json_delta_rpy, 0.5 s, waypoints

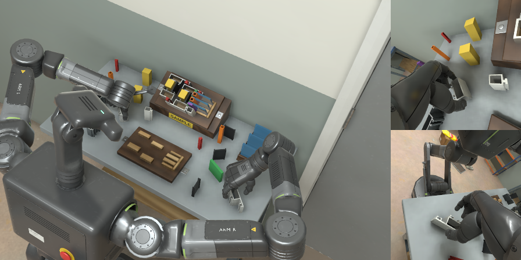R 388 -324 62, 0 0 -100, -70 71 0, 32, tips 15 14 125, 15 79 125, 6 44 75, -10 40 66, -21 39 60. L 493 182 36, 0 0 -100, -67 -74 0, 33, tips 15 -13 125, 15 -78 126, 6 -44 74, -10 -40 66, -22 -39 60. Base. Camera -345 -509 1277, 57 27 -78, 50 -86 7

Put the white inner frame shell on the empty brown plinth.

{"right": {"position": {"x": 0.0, "y": -0.1, "z": 0.1}, "thumb": {"thumb_x": 0.1, "thumb_y": -0.1, "thumb_z": 0.0}, "index": {"index_x": 0.0, "index_y": 0.9, "index_z": 0.2}, "middle": {"middle_x": 0.0, "middle_y": 0.0, "middle_z": 0.1}, "ring": {"ring_x": -0.8, "ring_y": 0.1, "ring_z": 0.0}, "little": {"little_x": 0.3, "little_y": 0.3, "little_z": 0.3}}, "left": {"position": {"x": -0.7, "y": -0.7, "z": 14.1}, "rotation": {"roll": 0.1, "pitch": 0.1, "yaw": -3.4}, "grip": 0.15, "thumb": {"thumb_x": 0.9, "thumb_y": -23.4, "thumb_z": -4.1}, "index": {"index_x": 2.0, "index_y": 24.5, "index_z": -5.1}, "middle": {"middle_x": 0.0, "middle_y": -0.1, "middle_z": -4.8}, "ring": {"ring_x": 0.1, "ring_y": 0.0, "ring_z": -4.8}, "little": {"little_x": 1.6, "little_y": -0.1, "little_z": -4.2}}}
